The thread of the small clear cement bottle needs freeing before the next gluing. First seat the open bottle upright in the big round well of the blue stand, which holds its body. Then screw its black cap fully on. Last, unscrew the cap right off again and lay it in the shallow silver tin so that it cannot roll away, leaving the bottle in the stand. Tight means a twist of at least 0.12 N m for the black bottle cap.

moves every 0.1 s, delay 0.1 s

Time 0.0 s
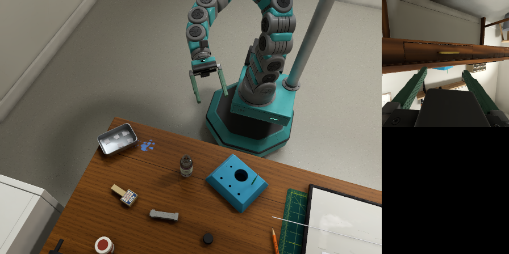C558 R520701405522519404598491520080e539672519

hold
R500498500
R500492500e500492500
R500485499e499484500
R500479499e499479500
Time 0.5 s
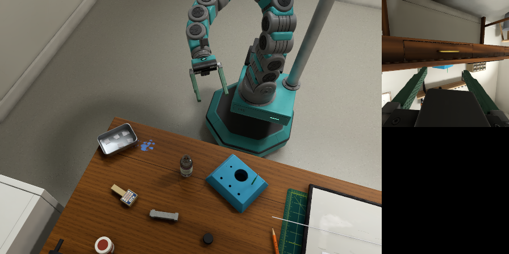C558 R520699405522519404598491520080e540671519

R499474500e501476499
R500475500e502477499
R500479500e501480500
R500481499e499481500
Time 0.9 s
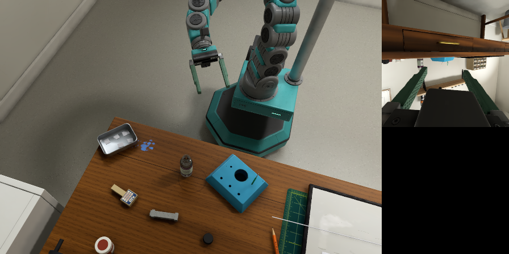C558 R520688405522519404598491520080e540661519

R500481499e499481500
R500481500e500481500
R500481500e500482500
R500482499e499483500
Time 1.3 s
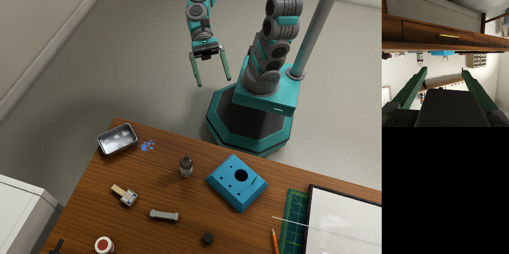C558 R520680405522519404598491520080e540652519

R500486499e498484501
R500492500e497489501
hold
hold
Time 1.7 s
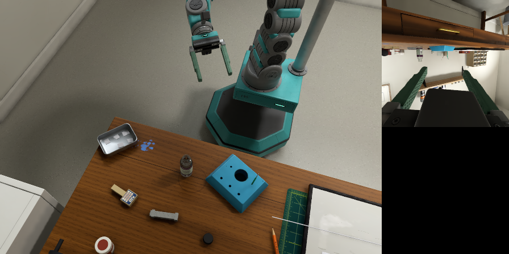C558 R520674405522519404597491520080e539646519

hold
hold
R500500499500499501500
R500500497501496506500
R501499494501492512497
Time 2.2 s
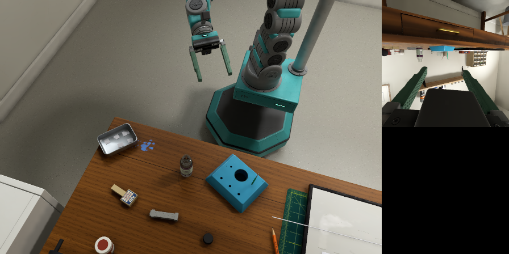C558 R520675405522519404597491521080e539646519

R501499491501487519500
R501500489502483525493
R500500487502481529500
R500500485502479530497
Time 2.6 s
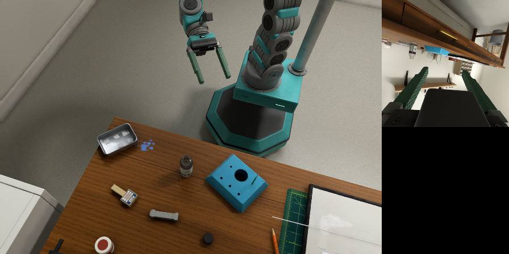C558 R520674402533529410591517539073e532640512

R498501485503479531500
R496501484503480531496
R496500483503479530500
R495499482504479530497
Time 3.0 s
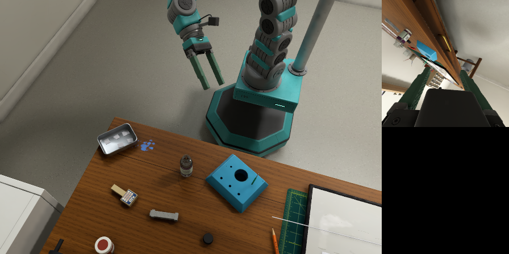C558 R519675395541551425557551565066e527630495

R493499481504479530500
R491499479505478529496
R489497476505478529500
R489496473505477529497
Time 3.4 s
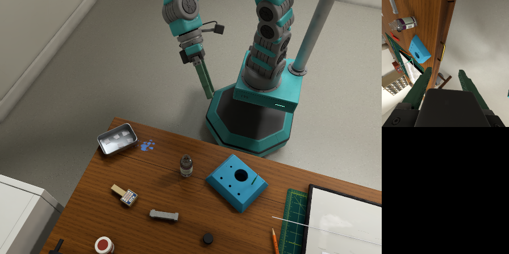C558 R515674385533577445498559581059e530620469

R488496469506477528500
R487494465506477528500
R486492460505478527500
R486491459504479525500
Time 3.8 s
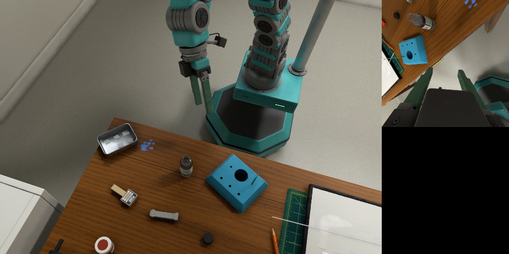C558 R510672373516590460452543577056e534617449

R487492458503481523500
R488493459503484520497
R490494463502487517497
R490497468501490514497
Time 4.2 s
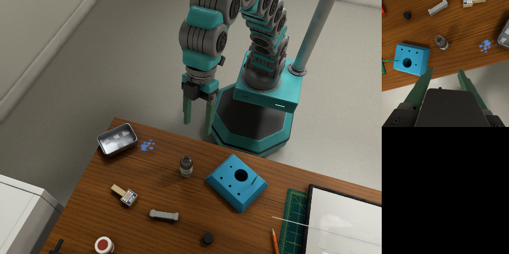C558 R505668354494594468421515559056e539622425

R492498476500493510497
R493498483499495507497
R496499491
hold
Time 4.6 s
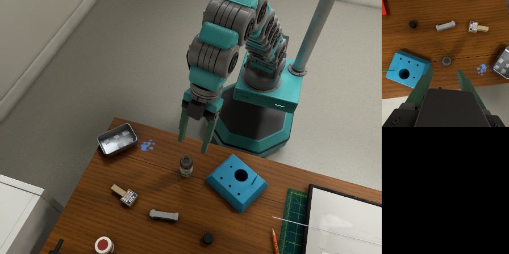C558 R502667342483593467412501548053e540628412

hold
hold
R499499501
hold
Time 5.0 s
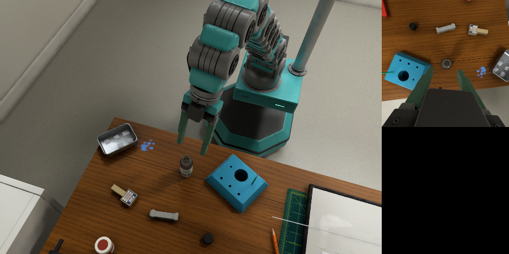C558 R502668341482593467412500548053e540629412

hold
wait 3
R500498502
hold
hold
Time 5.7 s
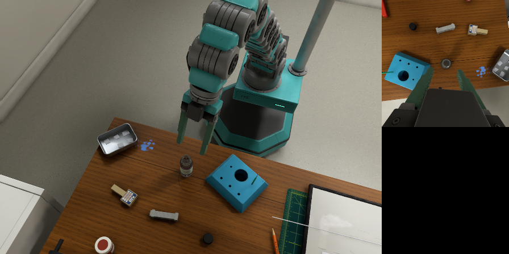C558 R502667342482593467412501548053e539629412

hold
R498506499
R497512497
R496517496
R495520494500500501500
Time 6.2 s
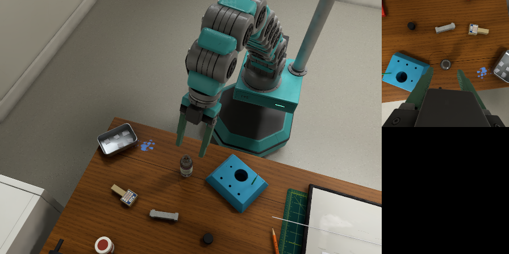C558 R501670341482593467412501548053e540628413

R496520494
R497516495
R497513496
R498510497
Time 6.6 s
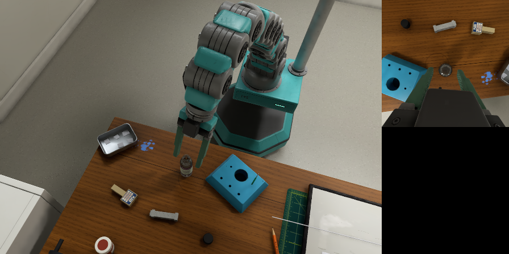C558 R499679338482593468412500548053e540630412

R498508497
R499506498
R499504500
hold
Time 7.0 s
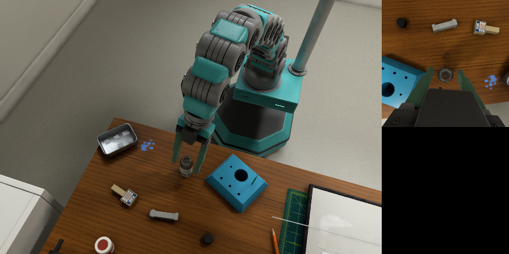C558 R498683336482593467412500548053e539631411

hold
R500498501500500500472
hold
hold
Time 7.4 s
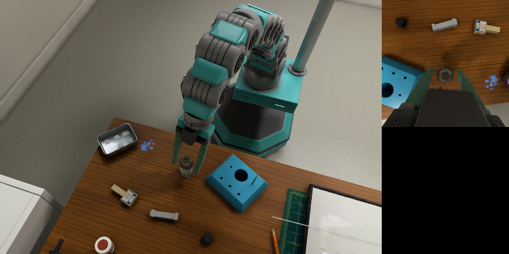C558 R498684336482593467412500548053e539631411

hold
hold
hold
hold
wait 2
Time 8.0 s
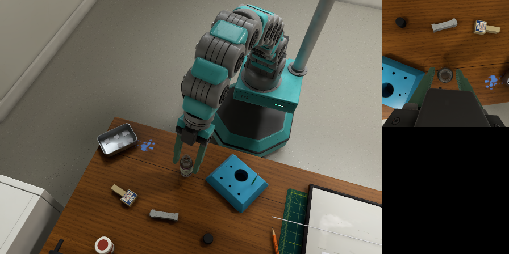C558 R498684336482593467412500548038e539631411

hold
hold
hold
R500499501500500500493
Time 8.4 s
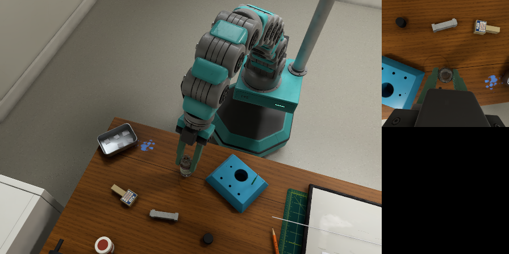C558 R498684336482593467412500548031e539631411

R500499501500500500504
hold
hold
hold
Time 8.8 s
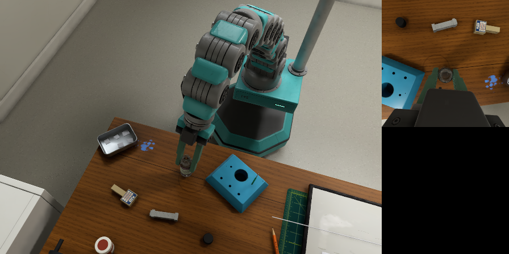C558 R498684336482593467412500548030e539631411

hold
hold
R500492501
R502485501500499500500
R511480499500495500500
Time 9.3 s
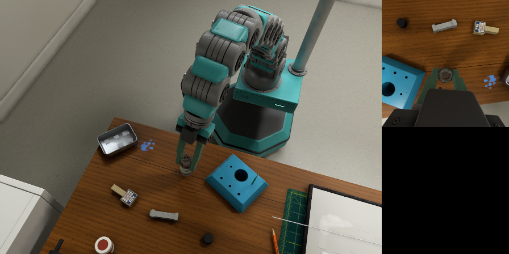C558 R498682336482593468412500548030e539631411

R522478496500491500500
R533483495500486500500
R540488494500482500500
R541492495500482500500
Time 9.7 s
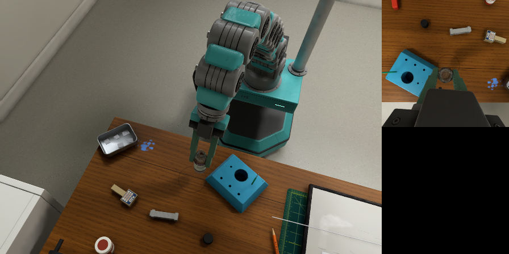C558 R509674334487593465405499533030e542630410

R538495495500483499500
R533498496500485499500
R528500497500487500500
R525502498500489500500
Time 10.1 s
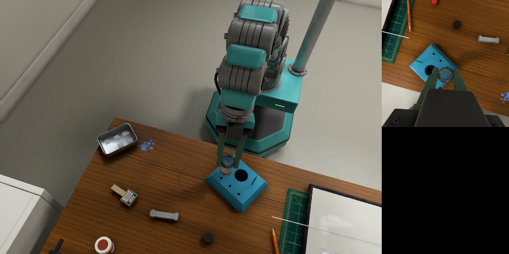C558 R525673332496593463400499509030e548627411

R520503498500491500500
R514503498499493499500
R510502499499495499500
hold
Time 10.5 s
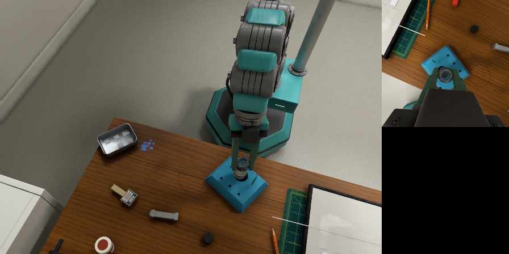C558 R534674331501593462400500496030e551626412

R501500501
hold
hold
hold
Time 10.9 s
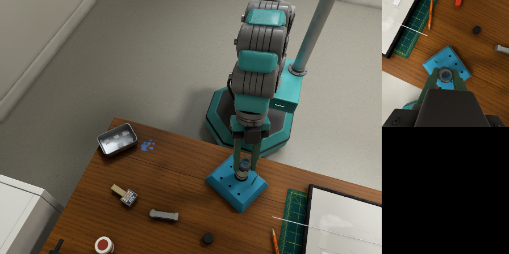C558 R534675331502593462400500495030e552626412

R500501501
R500503501
R500504501
R499505502500500501500
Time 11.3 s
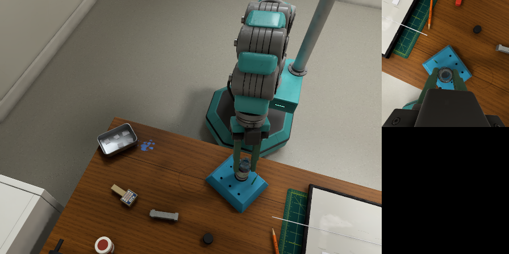C558 R535676331502593462400500495030e552626412

R499504502
R500503501
R500503500
R500504501
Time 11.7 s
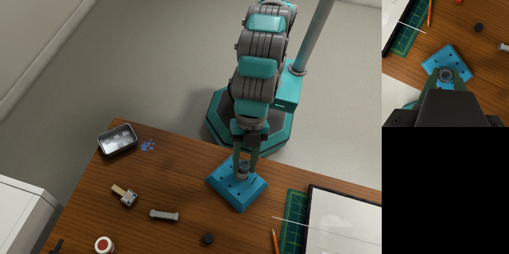C558 R535679331501593463400499495030e553626413

R499504502
R500504502
R500504501
R500504500
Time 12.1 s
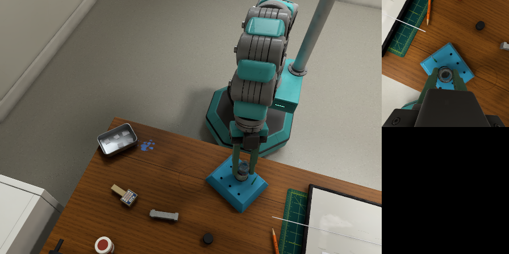C558 R535681331501593463400499495030e553626414

R499504500
R499504501
hold
R500501501
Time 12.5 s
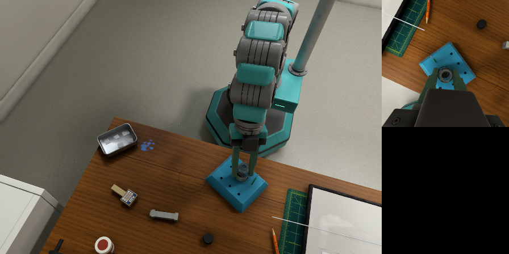C558 R534683331501593462400499495030e553626414

hold
hold
R500499501
hold
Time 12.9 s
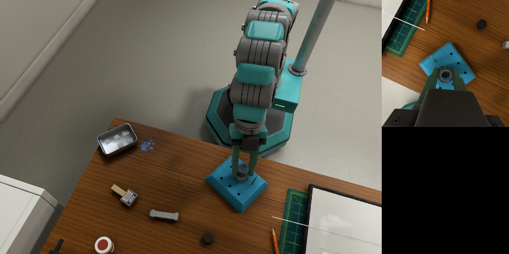C558 R534683331501593462400499495030e553626414

hold
hold
R499499501500500500513
hold
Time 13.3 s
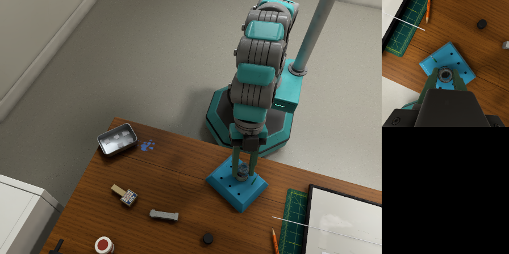C558 R535683331501593463400499495030e553626414

hold
hold
hold
hold
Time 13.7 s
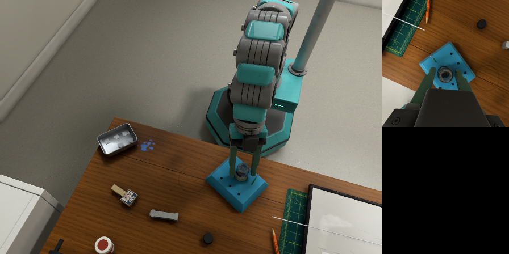C558 R534683331501593463400499495043e553626414

hold
hold
R500490505
R499479508
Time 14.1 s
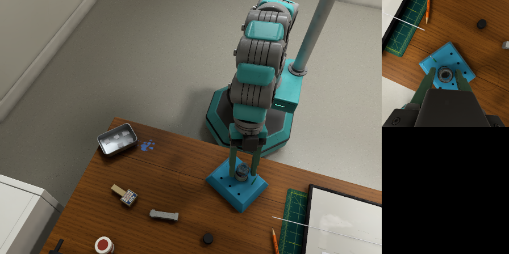C558 R535682331501593463400499495043e553625414

R495466505498501500500
R490462497496503500500
R481475476493507500500
R474493458490510500500
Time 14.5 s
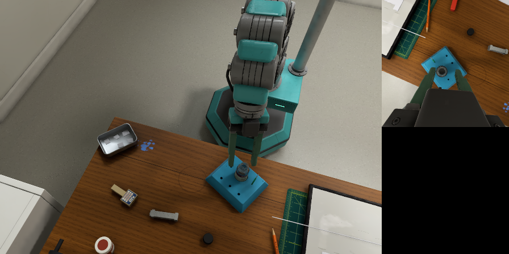C558 R530668328498590457400498500043e550626411

R472508452490510500500
R474514457490510500500
R478517463490509501500
R482518470492507501500
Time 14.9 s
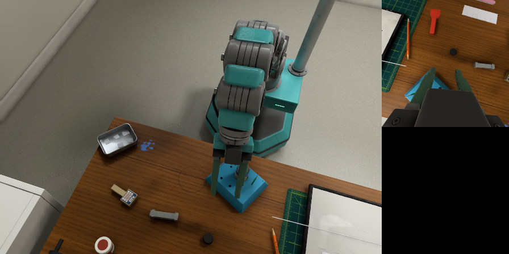C558 R520673311492585447401499513043e545635401

R486518477494505501500
R489519482495504500500
R492514488496503500500
R494510492497502500500
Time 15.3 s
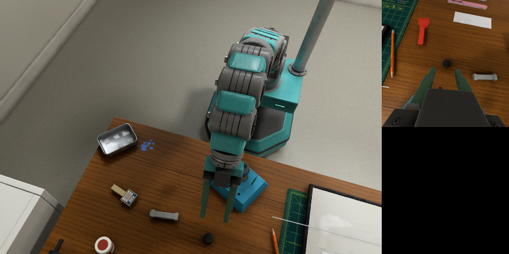C558 R514681300487580441402500521043e544640397

R497506496
hold
hold
R499499501
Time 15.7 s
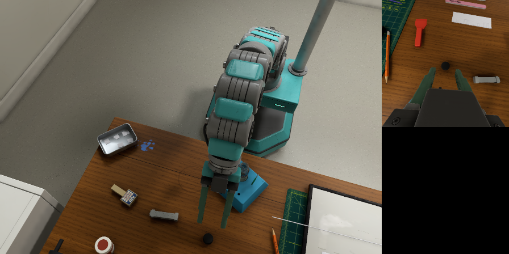C558 R514683299487579440402500522043e544641397

R499500500
R498504496
R498509493
R497514490
R497514490
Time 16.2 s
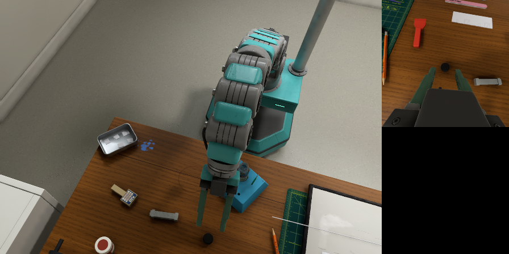C558 R513685297487579440402500522043e543643395

R498512491
R498509493499501501500
R498507494
R499505496500500500500
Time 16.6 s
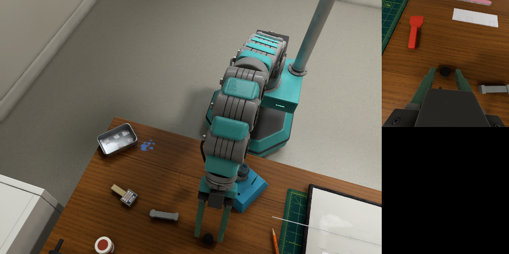C558 R512691293486579440402500522043e542647391

R500503499
hold
hold
R500499501500500500460
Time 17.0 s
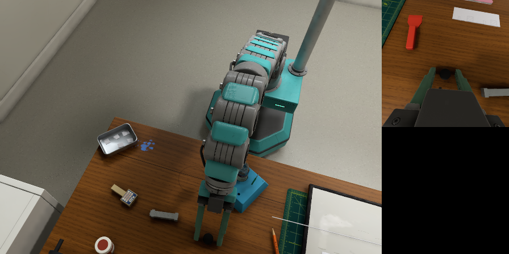C558 R512692292486579440402500522043e542648390

R500499501500500500460
R499499501500500500460
R499499501500500500461
hold
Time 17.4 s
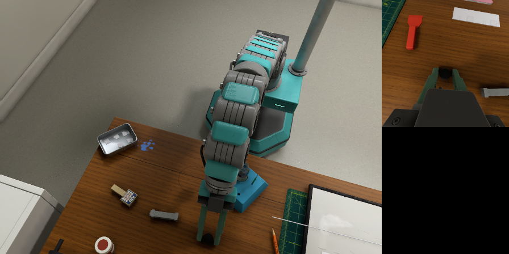C558 R512692292486579440402500522027e542648390

hold
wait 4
R502489503499498500500
R504480507498495499500
R508478515496489498500
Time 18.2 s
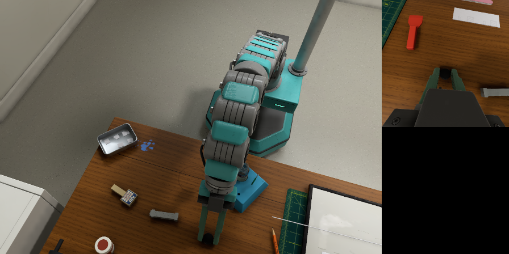C558 R512691292487579440402500521026e542648391

R511482523494483498500
R514481530493479498500
R518478536492474497500
R523476542491469496500
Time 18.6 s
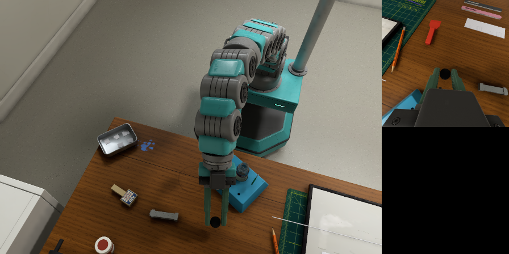C558 R517682301503573432400503498026e539638405

R523475544490469496500
R521477541491471497500
R518479537492473497500
R515481533493477498500e479503511
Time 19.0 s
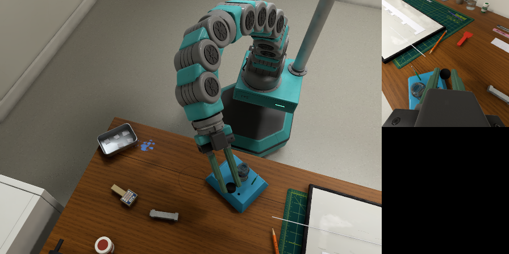C558 R527673319538562431411503455026e528634422

R513485528495481498500
R510490522496485498500
R507499512498490499500
R505507505
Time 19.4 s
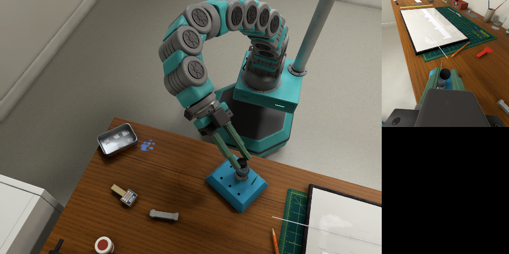C558 R533666331558554439428500431026e521635427

R503506501500498500500
hold
R500499501500500500500
R500499501
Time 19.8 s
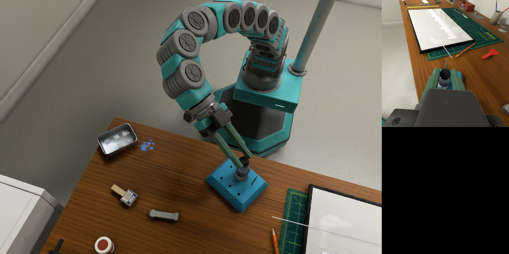C558 R534668332561554442431500428026e521637426

hold
R500502500
R500504500
R501503500
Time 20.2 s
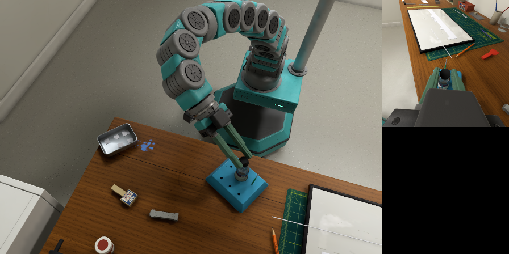C558 R534669332561554442431500428026e520637426

R502501499
R502499499
R502499499501500501500
R502500500504500505500
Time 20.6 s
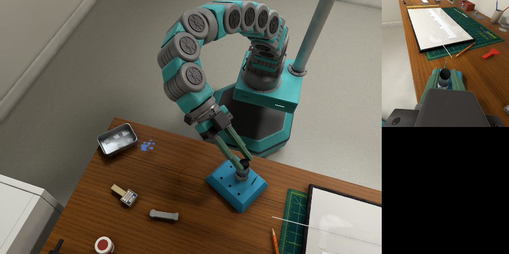C558 R535670331561554442431500428026e521637425

R501501500508500509500
R501501499510500511500
R500500499510501511500
R501501500511500510500
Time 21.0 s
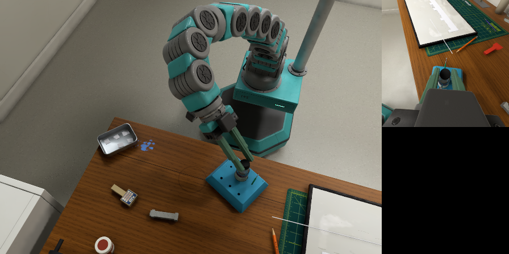C558 R535670331554566448431500428026e525635420

R501500501510500509500
R500503500505500506500
R500501502
R500501502500500500500
